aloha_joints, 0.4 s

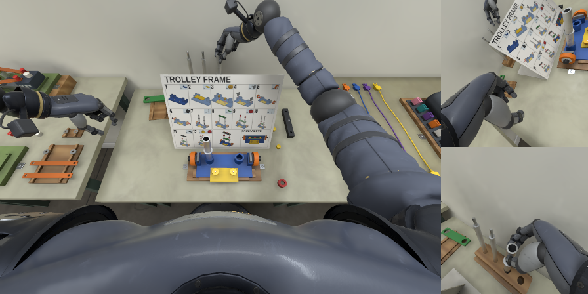R joints 68 13 -48 63 62 -63 30, 707 2 235, -11 48 -87, 97 24 1, 16, tips 14 30 124, 24 61 126, 7 61 126, -10 42 56, -22 42 51. L joints 11 120 -31 128 129 -25 -36, 380 349 222, -1 0 -100, -76 65 1, 17, tips 15 -25 124, 15 -69 126, 6 -44 74, -10 -40 66, -22 -39 59. Torso joints 639. Base. Head 0 63. Camera 114 0 610, 45 0 -89, 0 -100 0
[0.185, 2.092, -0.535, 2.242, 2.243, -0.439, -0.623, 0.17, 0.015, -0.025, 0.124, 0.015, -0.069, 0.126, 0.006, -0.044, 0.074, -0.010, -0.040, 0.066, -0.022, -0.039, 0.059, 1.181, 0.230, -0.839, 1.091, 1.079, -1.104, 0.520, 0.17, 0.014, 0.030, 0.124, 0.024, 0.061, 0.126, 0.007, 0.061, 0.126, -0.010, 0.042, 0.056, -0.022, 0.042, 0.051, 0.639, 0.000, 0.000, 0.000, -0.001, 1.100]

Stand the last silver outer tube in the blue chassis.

[0.182, 2.092, -0.536, 2.242, 2.241, -0.436, -0.623, 0.18, 0.015, -0.025, 0.124, 0.015, -0.069, 0.125, 0.006, -0.044, 0.074, -0.010, -0.040, 0.065, -0.021, -0.039, 0.059, 1.253, 0.333, -0.798, 1.258, 1.214, -1.233, 0.418, 0.02, 0.016, 0.045, 0.120, 0.023, 0.055, 0.124, 0.006, 0.055, 0.123, -0.010, 0.042, 0.056, -0.021, 0.041, 0.052, 0.640, 0.000, 0.000, 0.000, -0.002, 1.100]
